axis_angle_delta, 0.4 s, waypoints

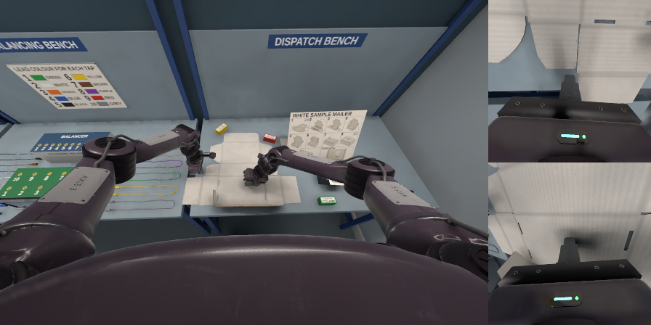R 476 -29 16, 1 42 -91, 0 -91 -42, 0. L 549 214 25, -4 -1 -100, -100 9 4, 0. Base. Camera 125 -2 791, 53 -2 -85, -3 -100 0

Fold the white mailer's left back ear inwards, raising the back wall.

right position: -0.4 -0.2 -0.9; rotation: -0.67 0.73 0.14 0.9
left position: 0.2 -0.1 -0.3; rotation: 0.64 -0.62 -0.45 0.4
base: 0.0 0.0 0.0
